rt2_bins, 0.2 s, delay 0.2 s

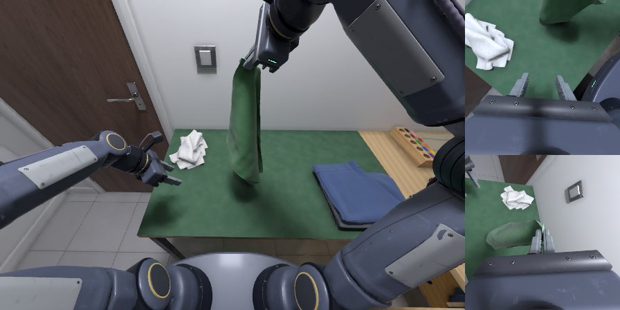R 470 -39 1308, 62 34 -71, 78 -14 61, 4. L 377 199 985, 28 -41 -87, -83 -56 0, 56. Base. Head 0 49. Camera 50 0 1462, 66 0 -75, 0 -100 0

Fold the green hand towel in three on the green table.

0 128 128 128 128 128 128 251 128 128 128 128 128 128 125 128 128 128 128 128
